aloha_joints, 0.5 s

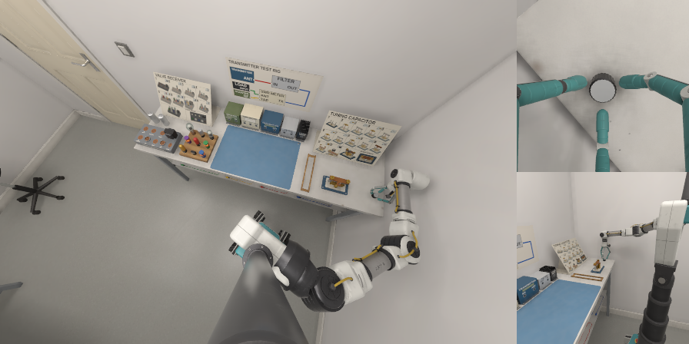R joints 68 39 -74 58 74 -82 -30, 688 -407 30, 0 0 -100, 67 74 0, 43, tips 0 -28 200, 24 14 199, -24 13 199. Torso joints 456. Base. Camera 25 25 1104, 28 23 -93, 61 -79 -1
[1.184, 0.675, -1.288, 1.015, 1.290, -1.437, -0.516, 0.24, 0.000, -0.028, 0.200, 0.024, 0.014, 0.199, -0.024, 0.013, 0.199, 0.456, 0.000, 0.000, 0.000]

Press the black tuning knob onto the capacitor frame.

[1.167, 0.664, -1.287, 0.993, 1.286, -1.411, -0.527, 0.24, 0.000, -0.027, 0.199, 0.024, 0.014, 0.199, -0.024, 0.013, 0.199, 0.456, 0.000, 0.000, 0.000]
